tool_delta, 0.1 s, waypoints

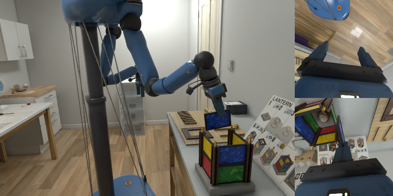R 287 263 768, 34 94 3, -8 -1 100, 5. L -73 364 1610, 0 100 0, -36 0 93, 94. Base. Camera 512, -1 24 97, 100 5 0

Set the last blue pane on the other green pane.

R504477479500499500495 L500501500 B500500500
